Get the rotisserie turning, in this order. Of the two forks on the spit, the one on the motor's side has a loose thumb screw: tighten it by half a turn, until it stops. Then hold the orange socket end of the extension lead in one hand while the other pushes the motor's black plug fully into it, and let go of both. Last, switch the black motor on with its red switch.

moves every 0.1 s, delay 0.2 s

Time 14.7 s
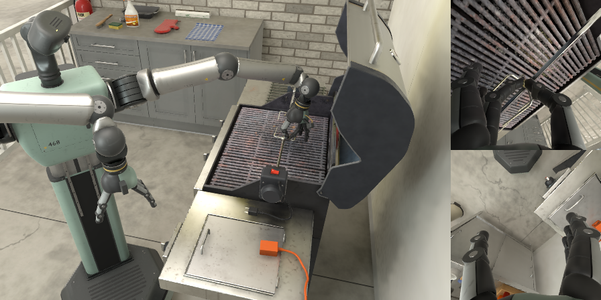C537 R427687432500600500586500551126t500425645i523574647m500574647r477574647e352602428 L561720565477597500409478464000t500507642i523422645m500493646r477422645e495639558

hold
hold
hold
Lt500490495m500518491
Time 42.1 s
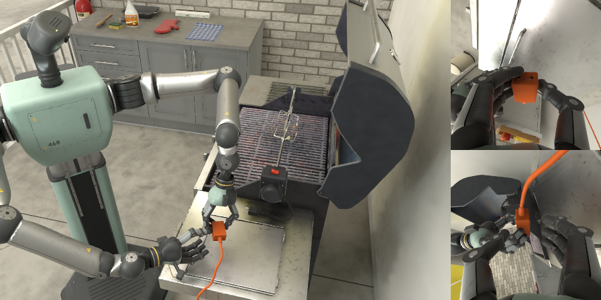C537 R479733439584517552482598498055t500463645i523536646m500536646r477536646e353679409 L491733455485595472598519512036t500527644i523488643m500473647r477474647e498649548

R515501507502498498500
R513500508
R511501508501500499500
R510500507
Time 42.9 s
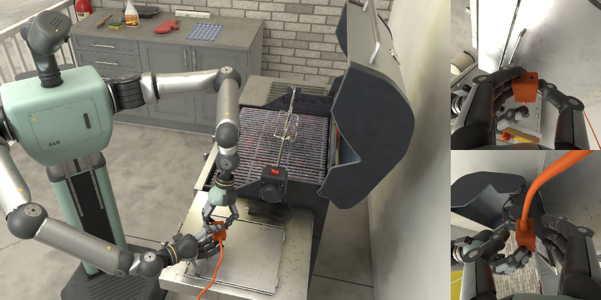C537 R490734445583511555485599502055t500463645i523536646m500536646r477536646e363688420 L491733455485595472598519512036t500527644i523488643m500473647r477474647e498649548

hold
Rt500502500i500499500m500499500r500499500
Rt500505500i500495500m500495500r500495500
Rt500508500i500492500m500492500r500492500
Rt500511500i500489500m500489500r500489500
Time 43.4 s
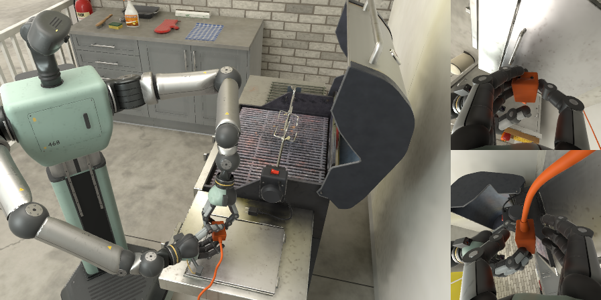C537 R491734445583512555485599502055t500463645i523536646m500536646r477536646e363688420 L491733455485595472598519512036t500527644i523488643m500473647r477474647e498649548

Rt500512500i500488500m500488500r500488500
Rt500512500i500488500m500488500r500488500
Rt500504499i500499500m500499500r500499500
Rt500511496i500496498m500495498r500495498
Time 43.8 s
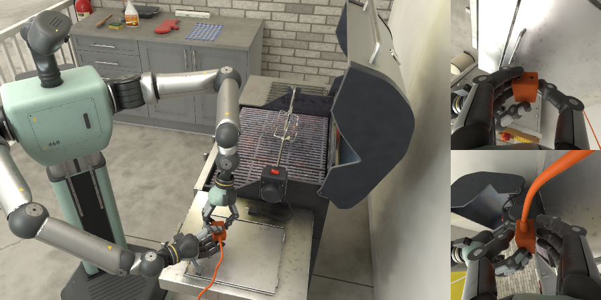C537 R491734445583512555485599502034t500473645i523525646m500525646r477525646e363688420 L491733455485595472598519512036t500527644i523488643m500473647r477474647e498649548

Rt500520491i500491496m500490496r500490496
Rt500524489i500488496m500486495r500487495
hold
Rt500523490i500489497m500486496r500486496
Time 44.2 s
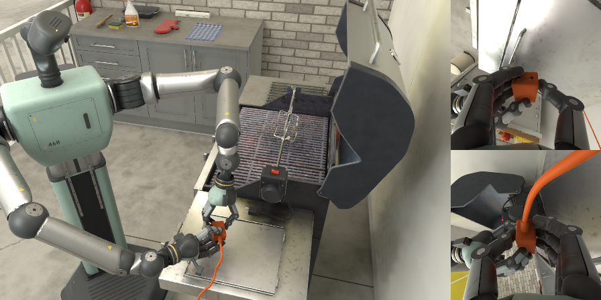C537 R491734445583512555485599502025t500478644i523520646m500521646r477521646e363688420 L491733455485595472598519512036t500527644i523488643m500473647r477474647e498649548

Rt500521492i500491498m500487496r500488497
Rt500516495i500494499m500490497r500491498
Rm500489497
Rt500516494
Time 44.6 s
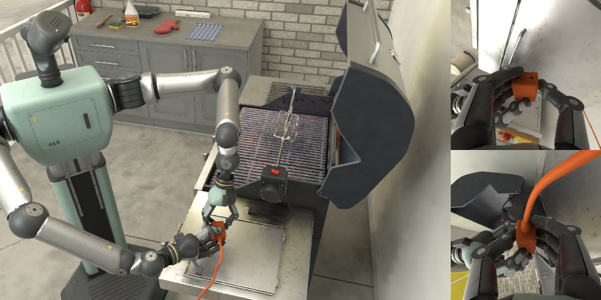C537 R491734445583512555485599502024t500479644i523518645m500521646r477520646e363688420 L491733455485595472598519512036t500527644i523488643m500473647r477474647e498648548

hold
hold
Lt500482494r500517494
hold
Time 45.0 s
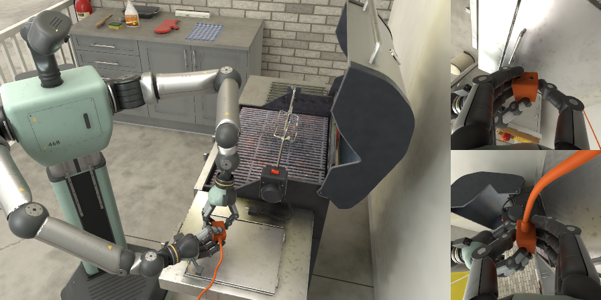C537 R491734445583512555485599502025t500479644i523519646m500521646r477521646e363688420 L491733455485595472598519512036t500527644i523488643m500473647r477474647e498648548

hold
L498500501500500500500t500491498m500510498r500509498
Lt500499500m500501500r500500501
Lt500501500i500499500m500499500r500499500
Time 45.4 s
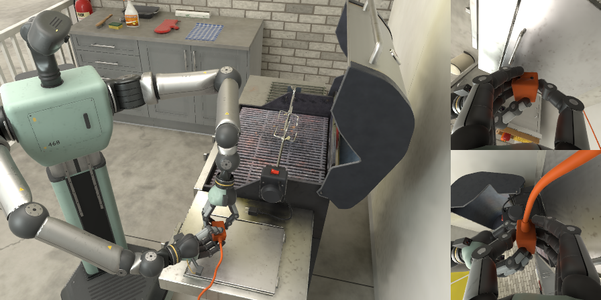C537 R491734445583512555485599502025t500479644i523519646m500521646r477521646e363688420 L491733455485595472598519512036t500527644i523488643m500473647r477474647e498648548

hold
Lt500501500i500498500m500500499r500500499
Lt500501500m500499500r500499500
Lt500505500i500494501m500496500r500495500
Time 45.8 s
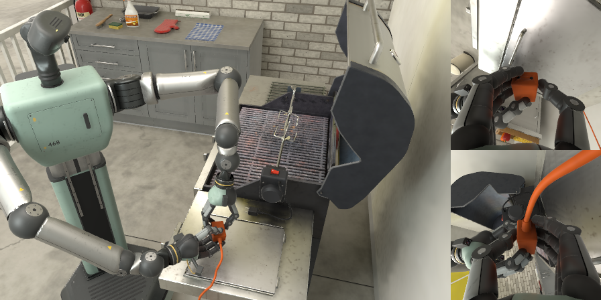C537 R491734445583512555485599502025t500480644i523519646m500522647r477521646e363688420 L490733456485595472598519512040t500528644i523487643m500471647r477472647e498648548

Lt500509500i500486502m500493499r500493499
Rt500514495m500487496r500489497 Lt500507501i500483503m500495500r500495500
L499499500t500503501i500486503m500499500r500498500
hold
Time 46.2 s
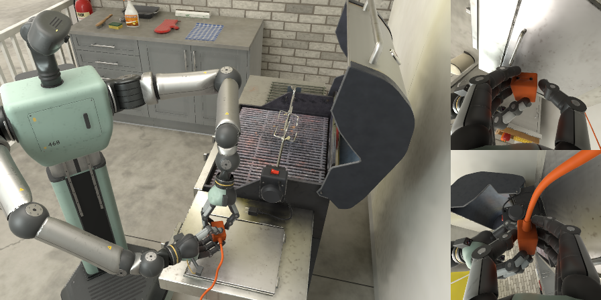C537 R491734445583511555485599502025t500480644i523518646m500522647r477521646e363688420 L490733456485595472597519512048t500532644i523481644m500467647r477468647e498649548

hold
Li500498500
hold
L499495502
L501486505
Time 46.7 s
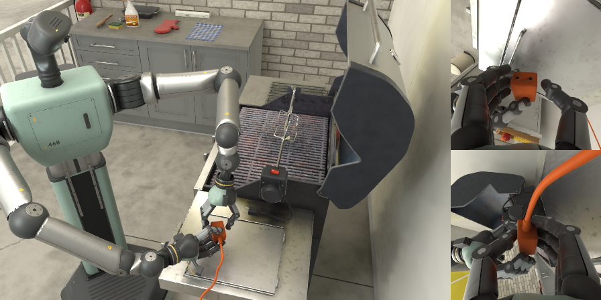C537 R491734445583511555485599502025t500480644i523518646m500522647r477521647e363688420 L491733455485595472597519512052t500536645i523467647m500466647r477466647e498649548

L504480509500498500500
L507480512500494499500
R500500501499503500500 L511489517502487498500
R502502502497508500500 L516503522503480497500
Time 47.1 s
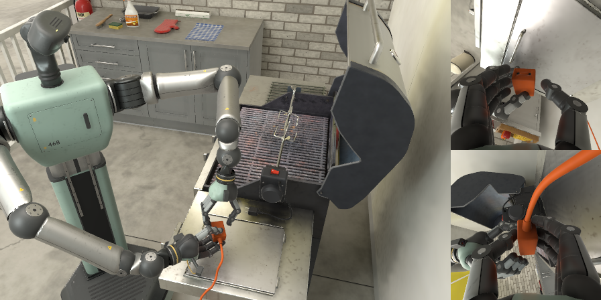C537 R491734445583511555485599502025t500480644i523518646m500522647r477521647e363688421 L492728457486595472597519513052t500535645i523466647m500466647r477466647e498648550

R504504502494513500500 L519513524503476497500
R506505502493518500500 L521517526502473497500
R504504502494515500500 L516513520502479497500e498502512
R501502501497508500500t500515495m500486495r500489496 L506505510501490498500
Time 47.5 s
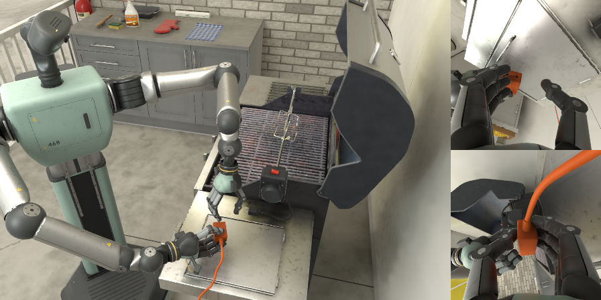C537 R492735445588513545485599499025t500480644i523518646m500522647r477521647e362686419 L499728466496596473591515539052t500535645i523466647m500466647r477466647e497649558

hold
R498500500500500500500
hold
hold
